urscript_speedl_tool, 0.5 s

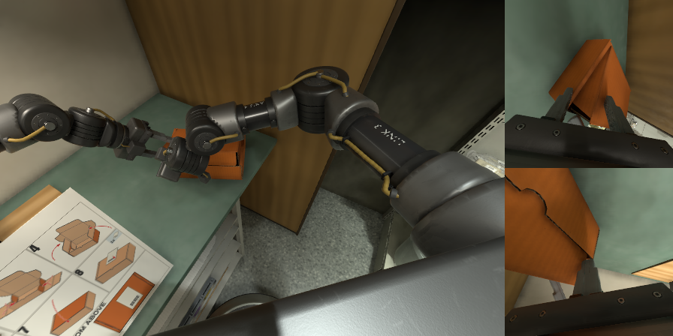R -257 510 413, -57 67 48, -30 38 -88, 0. L -274 500 460, 53 75 39, 67 -66 35, 56. Base. Camera 1388, 0 80 61, 100 0 0

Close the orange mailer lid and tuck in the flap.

speedl(in_tool([0.011, 0.026, -0.056, -0.05, 0.00, -0.12]), a=5) # right
rq_move(255) # right
speedl(in_tool([0.007, -0.001, -0.003, 0.39, -0.09, 0.39]), a=5) # left
rq_move(127) # left
set_base([0.000, 0.000, 0.000])
